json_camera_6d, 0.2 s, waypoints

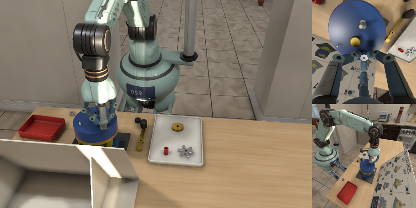R -155 52 832, -2 82 57, 98 12 -15, 15, tips 0 -15 146, 14 8 146, -13 7 146. Base. Camera 661, 0 -82 -57
{"arm": {"position": [-0.155, 0.052, 0.832], "rotation": [0.195, -0.554, 0.809, 0.981, 0.123, -0.152], "gripper": 0.015, "thumb": [0.000, -0.015, 0.146], "index": [0.014, 0.008, 0.146], "middle": [-0.013, 0.007, 0.146]}, "base": [0.000, 0.000, 0.000]}

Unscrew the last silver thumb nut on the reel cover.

{"arm": {"position": [-0.155, 0.051, 0.831], "rotation": [-0.313, -0.545, 0.778, 0.950, -0.168, 0.265], "gripper": 0.001, "thumb": [0.000, -0.006, 0.141], "index": [0.001, 0.000, 0.139], "middle": [0.002, 0.001, 0.139]}, "base": [0.000, 0.000, 0.000]}
